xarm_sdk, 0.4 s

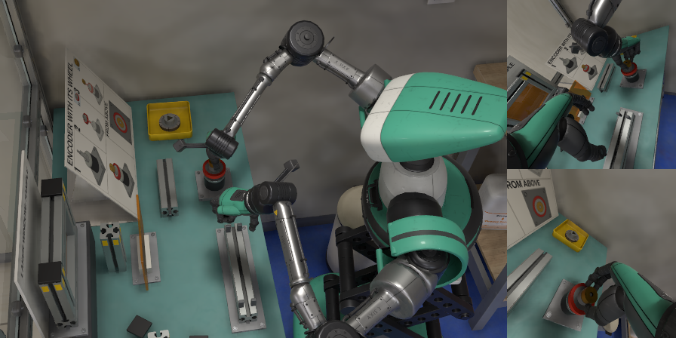R 509 -182 109, 0 0 -100, 8 -100 0, 28, tips 9 25 123, 25 70 126, 5 67 124, -10 43 56, -22 41 51. L 441 65 203, -1 0 -100, -87 50 0, 68, tips 15 -5 125, 24 -88 126, 6 -88 126, -10 -40 66, -21 -39 60. Base. Camera 437 942 1502, -2 -62 -78, -100 -2 4
right.set_servo_cartesian([509.1, -181.7, 109.1, 179.8, -0.2, 4.9])
right.set_gripper_position(247)
right.move_thumb(8.7, 25.5, 123.4)
right.move_index(25.0, 70.0, 125.6)
right.move_middle(5.0, 66.9, 124.3)
right.move_ring(-10.0, 42.5, 55.7)
right.move_little(-21.7, 41.4, 51.0)
left.set_servo_cartesian([441.0, 64.8, 202.6, 179.7, -0.2, -119.7])
left.set_gripper_position(604)
left.move_thumb(14.6, -4.8, 124.5)
left.move_index(24.0, -87.9, 125.6)
left.move_middle(6.3, -88.1, 125.7)
left.move_ring(-9.6, -40.0, 66.0)
left.move_little(-21.0, -38.9, 59.7)
base.move(0.0, 0.0, 0.0)

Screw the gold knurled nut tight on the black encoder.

right.set_servo_cartesian([508.2, -182.4, 108.9, 179.8, 0.0, 34.2])
right.set_gripper_position(338)
right.move_thumb(15.0, 20.3, 124.6)
right.move_index(24.4, 74.0, 125.6)
right.move_middle(6.2, 73.3, 125.5)
right.move_ring(-10.0, 40.9, 61.4)
right.move_little(-21.3, 38.8, 55.0)
left.set_servo_cartesian([440.4, 64.6, 202.7, 179.8, -0.2, -119.7])
left.set_gripper_position(600)
left.move_index(24.0, -88.1, 125.6)
left.move_middle(6.3, -87.7, 125.6)
left.move_ring(-9.7, -40.1, 65.6)
left.move_little(-20.8, -38.8, 59.7)
base.move(-0.1, 0.0, 0.0)
